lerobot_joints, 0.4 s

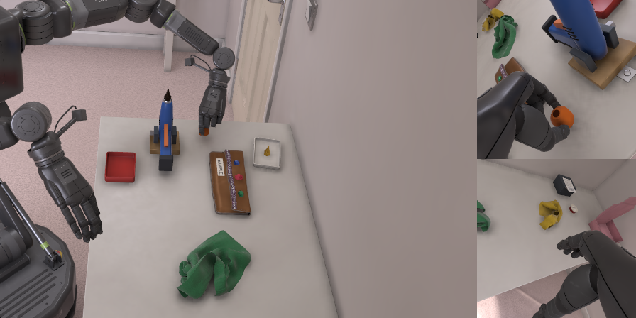R joints 97 28 -71 82 -118 88 -130, 603 -120 302, 0 0 -100, 100 0 0, 96, tips 15 -12 123, 21 106 124, 4 106 125, -13 107 122, -28 104 102. L joints 92 80 -113 64 141 -67 -96, 399 547 42, -1 -1 -100, -47 89 0, 14, tips 15 -27 124, 15 -67 125, 6 -45 63, -10 -43 56, -22 -42 51. Torso joints 280. Base. Camera 1340 -702 1316, -40 63 -66, 77 63 13
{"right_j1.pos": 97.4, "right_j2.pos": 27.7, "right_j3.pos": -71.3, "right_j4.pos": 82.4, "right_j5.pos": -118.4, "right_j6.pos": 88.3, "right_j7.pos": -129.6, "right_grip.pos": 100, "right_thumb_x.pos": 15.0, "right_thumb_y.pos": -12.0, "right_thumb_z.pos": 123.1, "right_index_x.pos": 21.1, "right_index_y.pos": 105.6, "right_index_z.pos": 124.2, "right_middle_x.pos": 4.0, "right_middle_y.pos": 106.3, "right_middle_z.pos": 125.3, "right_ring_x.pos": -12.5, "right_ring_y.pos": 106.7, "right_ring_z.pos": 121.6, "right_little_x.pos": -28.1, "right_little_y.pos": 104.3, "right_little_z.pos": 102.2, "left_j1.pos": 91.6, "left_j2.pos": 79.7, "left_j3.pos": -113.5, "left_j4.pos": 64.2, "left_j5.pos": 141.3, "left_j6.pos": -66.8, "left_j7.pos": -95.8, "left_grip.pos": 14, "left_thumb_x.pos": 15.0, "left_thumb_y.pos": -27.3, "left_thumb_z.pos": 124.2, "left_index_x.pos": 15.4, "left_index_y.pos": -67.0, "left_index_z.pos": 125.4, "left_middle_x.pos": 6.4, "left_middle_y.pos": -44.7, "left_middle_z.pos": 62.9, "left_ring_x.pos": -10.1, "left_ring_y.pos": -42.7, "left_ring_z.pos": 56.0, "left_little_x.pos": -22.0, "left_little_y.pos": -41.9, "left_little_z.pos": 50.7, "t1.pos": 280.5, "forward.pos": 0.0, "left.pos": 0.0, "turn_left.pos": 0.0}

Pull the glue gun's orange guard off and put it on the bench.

{"right_j1.pos": 97.5, "right_j2.pos": 27.6, "right_j3.pos": -71.3, "right_j4.pos": 82.3, "right_j5.pos": -118.3, "right_j6.pos": 88.4, "right_j7.pos": -129.7, "right_grip.pos": 100, "right_thumb_x.pos": 14.9, "right_thumb_y.pos": -12.0, "right_thumb_z.pos": 123.1, "right_index_x.pos": 21.1, "right_index_y.pos": 105.6, "right_index_z.pos": 124.3, "right_middle_x.pos": 3.9, "right_middle_y.pos": 106.3, "right_middle_z.pos": 125.3, "right_ring_x.pos": -12.6, "right_ring_y.pos": 106.7, "right_ring_z.pos": 121.6, "right_little_x.pos": -28.2, "right_little_y.pos": 104.3, "right_little_z.pos": 102.2, "left_j1.pos": 88.5, "left_j2.pos": 77.8, "left_j3.pos": -115.0, "left_j4.pos": 61.9, "left_j5.pos": 145.3, "left_j6.pos": -64.4, "left_j7.pos": -99.7, "left_grip.pos": 0, "left_thumb_x.pos": 20.2, "left_thumb_y.pos": -69.4, "left_thumb_z.pos": 102.6, "left_index_x.pos": 23.6, "left_index_y.pos": -22.9, "left_index_z.pos": 100.9, "left_middle_x.pos": 6.4, "left_middle_y.pos": -44.8, "left_middle_z.pos": 62.8, "left_ring_x.pos": -10.2, "left_ring_y.pos": -43.0, "left_ring_z.pos": 56.0, "left_little_x.pos": -21.6, "left_little_y.pos": -41.9, "left_little_z.pos": 50.5, "t1.pos": 279.6, "forward.pos": 0.0, "left.pos": -0.1, "turn_left.pos": 0.0}
